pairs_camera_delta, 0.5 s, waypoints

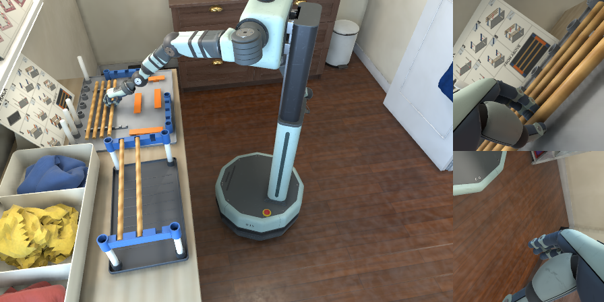R 381 -245 1977, 29 22 93, -96 7 28, 81, tips 13 -10 103, 18 89 104, 3 90 105, -11 90 102. L -526 -215 1558, -33 68 66, 93 12 34, 11, tips 13 -28 104, 20 -52 106, 5 -52 105, -8 -34 49. Base. Camera 1854, 0 -67 -74

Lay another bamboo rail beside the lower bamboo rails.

R: position x=+0 y=+0 z=+0 | L: position x=+15 y=-35 z=-84 rotation rx=+0.0 ry=+1.1 rz=-1.0 grip=-11 thumb thumb_x=+1 thumb_y=-12 thumb_z=-4 index index_x=-1 index_y=+6 index_z=-2 middle middle_x=+0 middle_y=+5 middle_z=-2 ring ring_x=+0 ring_y=-1 ring_z=-1 | base forward=+0 left=+0 turn_left=+0.0
